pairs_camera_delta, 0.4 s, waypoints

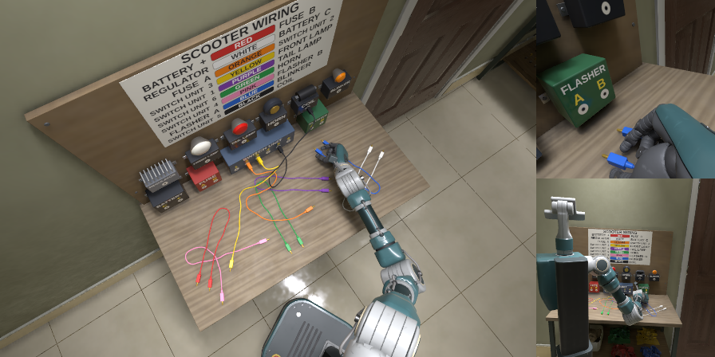R 201 -100 1215, -59 -14 80, 57 -77 28, 11, tips 15 28 124, 15 65 126, 6 43 74, -10 40 66, -22 39 60. Base. Camera 1127, 0 -34 -94

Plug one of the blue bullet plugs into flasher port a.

position x=+0 y=+2 z=+4 rotation rx=-0.1 ry=+0.0 rz=+0.1 grip=-11 thumb thumb_x=+0 thumb_y=+7 thumb_z=+0 index index_x=+0 index_y=-9 index_z=+0 middle middle_x=+0 middle_y=+1 middle_z=-1 ring ring_x=+0 ring_y=+0 ring_z=+0 little little_x=+0 little_y=+0 little_z=+0 | base forward=+0 left=+0 turn_left=+0.0
